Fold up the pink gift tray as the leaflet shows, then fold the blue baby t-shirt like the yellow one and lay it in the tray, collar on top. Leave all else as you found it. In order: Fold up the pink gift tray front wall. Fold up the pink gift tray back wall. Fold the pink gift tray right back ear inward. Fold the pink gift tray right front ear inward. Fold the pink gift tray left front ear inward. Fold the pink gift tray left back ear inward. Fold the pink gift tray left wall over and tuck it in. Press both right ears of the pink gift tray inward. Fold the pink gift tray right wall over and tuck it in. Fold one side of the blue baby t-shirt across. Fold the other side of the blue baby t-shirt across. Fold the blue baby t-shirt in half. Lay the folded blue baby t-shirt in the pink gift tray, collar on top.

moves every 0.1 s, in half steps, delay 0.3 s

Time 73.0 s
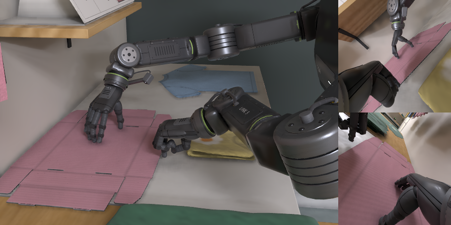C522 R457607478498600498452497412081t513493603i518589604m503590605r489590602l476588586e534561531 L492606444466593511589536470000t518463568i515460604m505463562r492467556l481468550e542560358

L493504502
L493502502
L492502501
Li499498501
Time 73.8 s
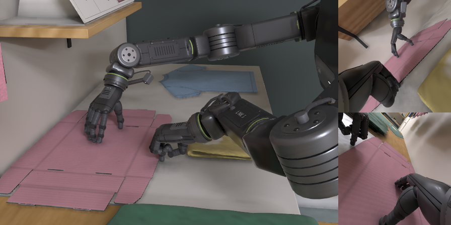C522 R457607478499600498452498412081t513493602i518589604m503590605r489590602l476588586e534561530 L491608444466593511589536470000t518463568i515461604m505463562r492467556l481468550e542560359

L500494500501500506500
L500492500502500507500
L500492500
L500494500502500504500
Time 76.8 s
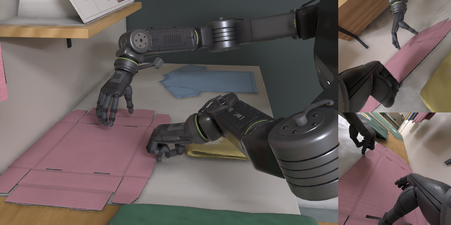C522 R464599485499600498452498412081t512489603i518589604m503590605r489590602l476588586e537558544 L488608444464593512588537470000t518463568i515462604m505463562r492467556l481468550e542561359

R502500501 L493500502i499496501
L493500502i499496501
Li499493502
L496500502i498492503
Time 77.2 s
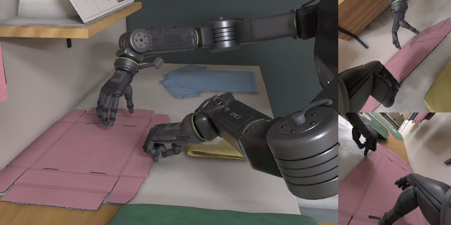C522 R464599485499600498452498412081t512489603i518589604m503590605r489590602l476588586e537558544 L487608444465593512588537470000t518463568i515464603m505463562r492467556l481468550e541561360

Li498491503
Li498490503
Li498491503
Li498490503
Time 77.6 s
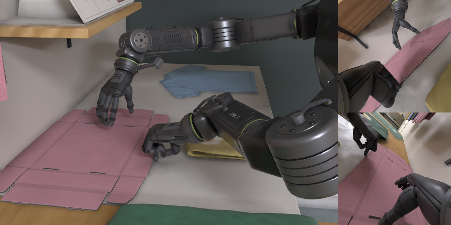C522 R464599485499600498452498412081t512489603i518589604m503590605r489590602l476588586e537558544 L486608444465593512588537470000t518464568i515465603m505463562r492467556l481468550e541561360

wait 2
Li498489503
R502498501
Li498488504
Li498487504
hold
R502500501 Li497484504
hold
Li497483504
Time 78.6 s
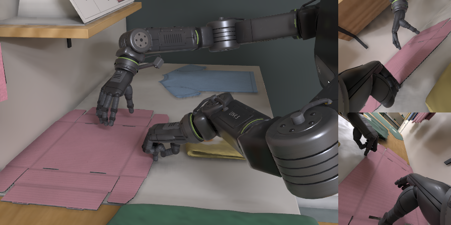C522 R464598485499600498452498412081t512489603i518589604m503590605r489590602l476588586e537558544 L487608445465593512588537470000t518463568i515464603m505463562r492467556l481468550e541561360

L496500499500498503500
L493500500502498507500
L490500500503500510500i497483504
L490500500503500512500i496480505
L488500499503500512500i496478505
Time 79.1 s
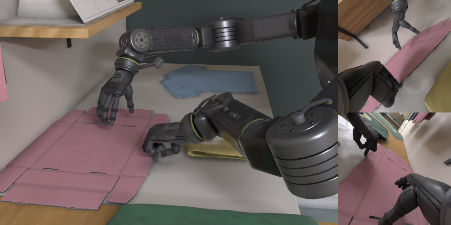C522 R464598485499600498452498412081t512489603i518589604m503590605r489590602l476588586e537558544 L487608445464593512588538471000t518463568i515464603m505463562r492467556l481468550e541561360

L488500499505498514500
Li496479505
Li496478506
Li496477506
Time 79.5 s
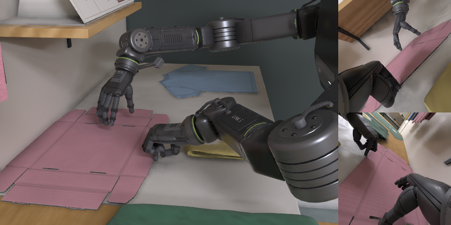C522 R464598485499600498452498412081t512489603i518589604m503590605r489590602l476588586e537558544 L486608445459590514585543471000t518464568i516467602m505463562r492467556l481468550e542563359

Li495473506
Li495474507
hold
L491500498500500503500i495473506
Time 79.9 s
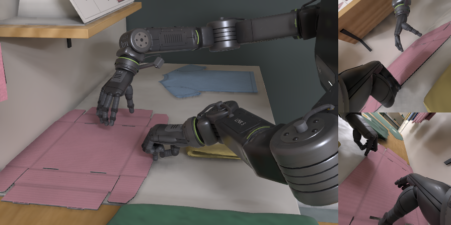C522 R464598485499600498452498412081t512489603i518589604m503590605r489590602l476588586e537558544 L486608445456589515584546472000t518463568i516467602m505463562r492467556l481468550e542564359

L491500498499500504500i495471507
L494498498501500506500
L494494498501498508500i495469507
L494494498
L493494500502498507500i497482503
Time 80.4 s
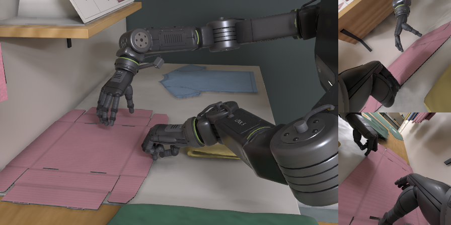C522 R464598485499600498452498412081t512489603i518589604m503590605r489590602l476588586e537558544 L486607445455588516583547472000t518463568i516466601m505463562r492467556l481468550e542564359

L503488500502500507500i501511499
L507486500502500507500i502516497e498492499
L504488501501500506500i502514497e498494499
Li501507498
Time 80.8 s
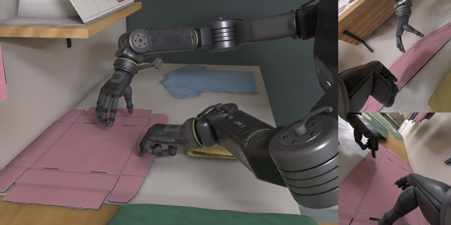C522 R463599485499600498452498412081t512489603i518589604m503590605r489590602l476588586e537558544 L484607445452586516582550473000t518463568i512443608m505463562r492467556l481468550e543564359

L502496501
Li500499500
hold
hold
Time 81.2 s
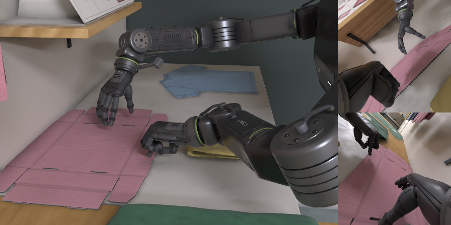C522 R464599485499600498452498412081t512489603i518589604m503590605r489590602l476588586e537558544 L484605445450585516581553473000t518463568i515461604m505463562r492467556l481468550e543563359

Li500499501
hold
B502500500
Li500499500 B511500500
B520500500
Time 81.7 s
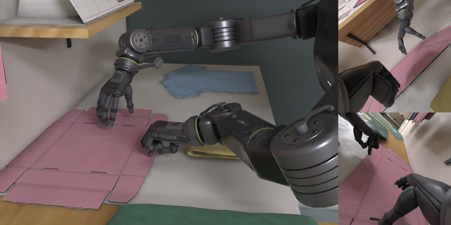C522 R464599485499600498452498412081t512489603i518589604m503590605r489590602l476588586e537558544 L485605445450585516581553473000t518463568i515461604m505463562r492467556l481468550e543563359

L496504502500500500500 B523500500
Li500501500 B517500500
hold
Li500501500
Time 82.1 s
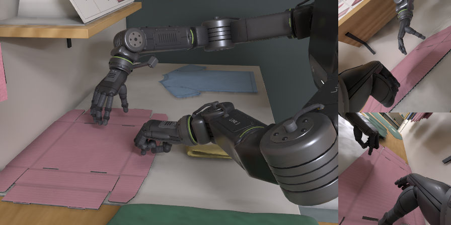C522 R455599486500600498452498412081t512489603i518589604m503590605r489590602l476588586e530558545 L476606446450585516581552473000t518463568i515460604m505463562r492467556l481468550e536563360

Li500499500
hold
hold
hold
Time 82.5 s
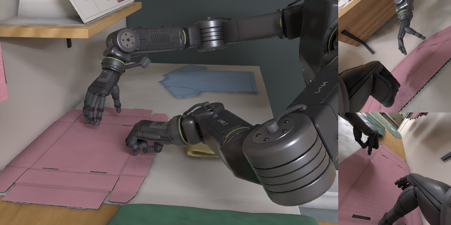C522 R456598486499600498452498412081t512489603i518589604m503590605r489590602l476588586e529558546 L477605446449585517580553473000t518463568i515461604m505463562r492467556l481468550e535563360

L502496501i499499501
hold
hold
Li500498501
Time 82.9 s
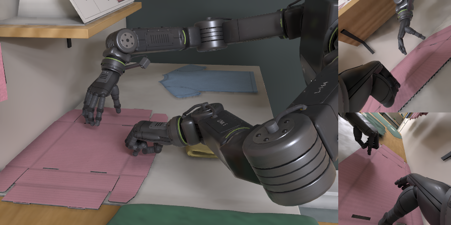C522 R455599486499600498452498412081t512489603i518589604m503590605r489590602l476588586e529558546 L476605446450585517581553473000t518463568i515462604m505463562r492467556l481468550e534563360

Li500499500
hold
hold
R505502494 L497494498498500496500i500501500
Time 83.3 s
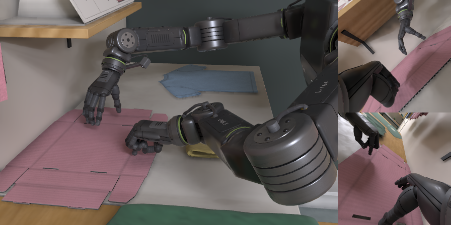C522 R455599486499600498452498412081t512489603i518589604m503590605r489590602l476588586e529558546 L476605446450585517581553473000t518463568i515460604m505463562r492467556l481468550e534563360

R505506484 L491490496496500492500
R507510475 L485486493496502489500
R507514470 L483484492495502486500i500499500
R508514466 L482484491495502484500
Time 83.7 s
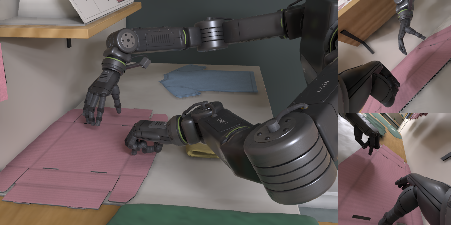C522 R456599485499600498452498412081t512489603i518589604m503590605r489590602l476588586e529558545 L475605446451586516581551473000t518463568i515460604m505463562r492467556l481468550e534563360

R509516464 L479482491493502482500
R509514464 L477480490493502480500i500501500
R508514466502500501500 L476478492493502480500
R509514469 L474478491493502480500i500501500
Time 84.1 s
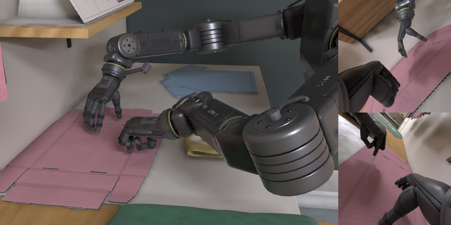C522 R456602480499600498452498412081t512489603i518589604m503590605r489590602l476588586e528559542 L472603444459590514585543471000t518463568i515460604m505463562r492467556l481468550e533559360

R508514473 L477478490493502480500i500499500
R508514483 L477478490492502481500
R504514491 L477478490492500481500
R504512498 L479480491493500482500i500499501
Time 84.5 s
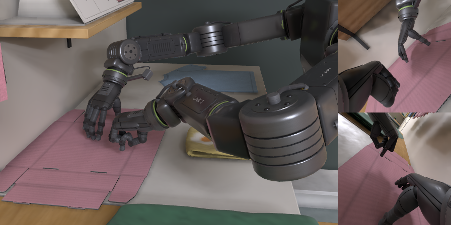C522 R457604474499600499452499412081t512489603i518589604m503590605r489590602l476588586e527560539 L468600442470595510589531468000t518463568i515461604m505463562r492467556l481468550e531554360

R503510500 L480480493495502484500
R503506502500500500500 L482482494497502485500
R502504501 L485484493495502486500
hold
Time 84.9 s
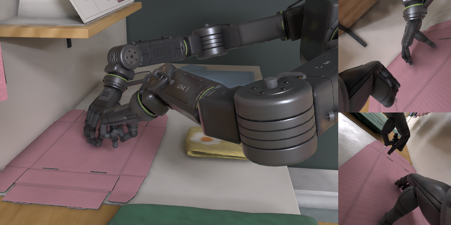C522 R458607473499600499452499412081t512489603i518589604m503590605r489590602l476588586e527562538 L464596440482598507592519466000t518463568i515461604m505463562r492467556l481468550e529550362

L496494499
Rm500500501
hold
hold
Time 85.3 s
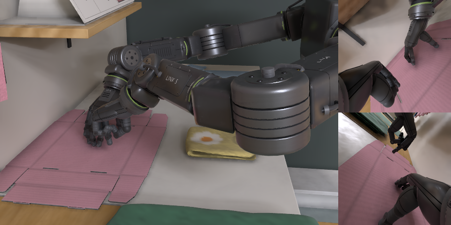C522 R458607473499600499452498412081t513489603i518589604m503590605r489590602l476588586e528562538 L463595439487599505593514465000t518463568i515460604m505463562r492467556l481468550e527548363

R506504502
R510504500
R513504500
R516504499
R518504499
R518502499m502498501
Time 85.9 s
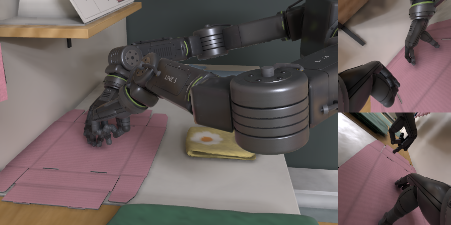C522 R458607473498600499452498412081t512489603i518589604m502590605r489590602l476588586e528562539 L463595439487599505593514465000t518463568i515460604m505463562r492467556l481468550e527548363

R518502499m502497501
R516502499t501500500m503496501
hold
Rm502495501
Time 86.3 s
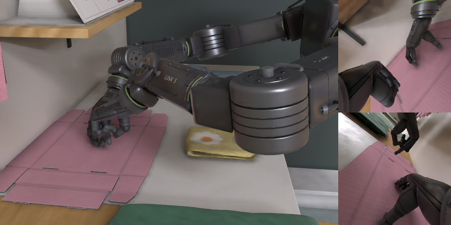C522 R460607472498600499452498412081t512489603i518589604m502592605r489590602l476588586e528563541 L463595439487599505593514465000t518463568i515460604m505463562r492467556l481468550e527548363

hold
Rm501495501
Rt501500500
Rm501495501
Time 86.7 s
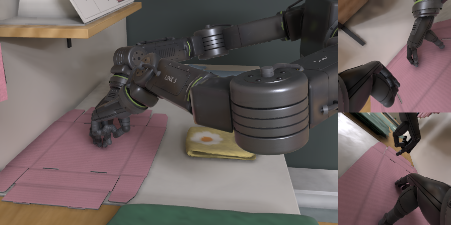C522 R461607472499600499452498412081t513489603i518589604m504591605r489590602l476588586e529563542 L463595439487599505593514465000t518463568i515460604m505463562r492467556l481468550e527548363

R504494505501502498500t500510501i500495501m500492500r500494500l500496502 L500500503
R502480511501508498500i500489501m500487500r500489500l500492504 L501500506502502501500
R498470519500514500500i500491501m500488500r500488500l500492504 L500502510500504503500
R496468525499518502500t500506500m500495500r500495500l500494503e502476524 L499502514502506504500
R495474529498524503500t500503500i500501500r500497500e503484525 L498504516502508504500e492498507
R493482532498528503500t500517500i500492500m500496500e507486528 L498504516502510504500
R492486537498532503500t500501500i500497500m500498500 L498504516504510505500
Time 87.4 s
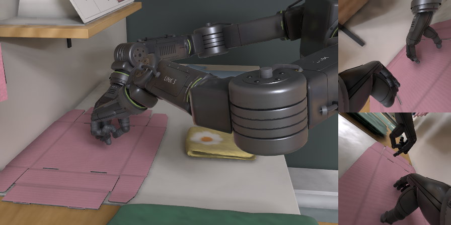C522 R461603474499600499447498415067t513500604i518579606m504578605r490578602l476580590e529561544 L462595440486599506592515464000t518463568i515460604m505463562r492467556l481468550e527548363

R491490538498534503500 L499504517504510505500
R493492542498534503500 L498504519504510505500
R492492544498536503500 L497504520502510507500
R492492547496538505500 L495506519502510507500
